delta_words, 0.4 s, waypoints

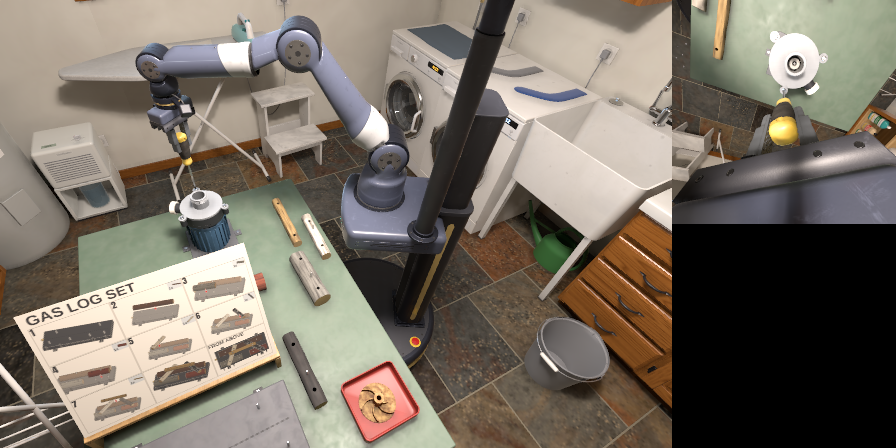R -401 600 833, 0 100 -1, -44 -1 -90, 31. Base. Camera 1724, 3 74 68, 100 -5 0

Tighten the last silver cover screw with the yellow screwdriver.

R left 3 down 1 near 2 cw 36 close 10 B500500500
